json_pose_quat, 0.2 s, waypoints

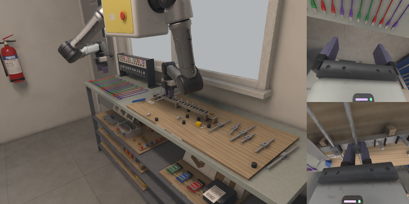R 240 44 875, 0 0 -100, -2 -100 0, 19. L 39 569 991, 0 0 -100, 0 -100 0, 94. Base. Camera -559 -888 1337, 54 75 -38, 80 -60 -6
{"right": {"position": [0.240, 0.044, 0.875], "rotation": [0.000, 1.000, -0.011, -0.001], "gripper": 0.019}, "left": {"position": [0.039, 0.569, 0.991], "rotation": [0.000, -1.000, 0.000, 0.000], "gripper": 0.094}, "base": [0.000, 0.000, 0.000]}

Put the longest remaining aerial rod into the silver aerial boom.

{"right": {"position": [0.240, 0.044, 0.870], "rotation": [-0.002, 1.000, -0.013, 0.000], "gripper": 0.026}}
